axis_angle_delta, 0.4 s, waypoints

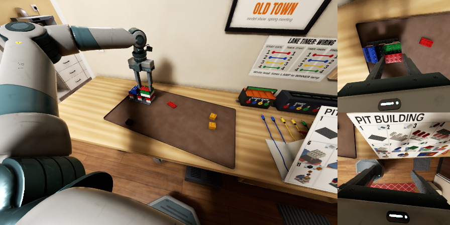R 415 -437 253, 0 0 -100, 0 -100 0, 128. L 615 394 113, 0 0 -100, 5 -100 0, 63. Base. Head 23 46. Camera 129 31 499, 64 27 -72, 39 -92 0

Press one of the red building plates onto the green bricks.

right position: 0.0 0.0 0.0; rotation: -0.17 0.98 -0.07 0.1
left position: 0.0 0.0 -1.2; gripper: 5.3
base: 0.0 0.0 0.0
